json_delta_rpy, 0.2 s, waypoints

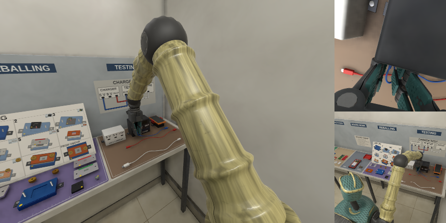R 835 -296 54, 0 0 -100, 2 -100 0, 17. Base. Camera 127 -53 475, 77 -53 -36, -57 -82 0

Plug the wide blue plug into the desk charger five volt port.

{"arm": {"position": {"x": -4.3, "y": -4.4, "z": 20.2}, "rotation": {"roll": 0.2, "pitch": 0.2, "yaw": -1.0}}, "base": {"forward": 0.3, "left": 0.0, "turn_left": 0.0}}
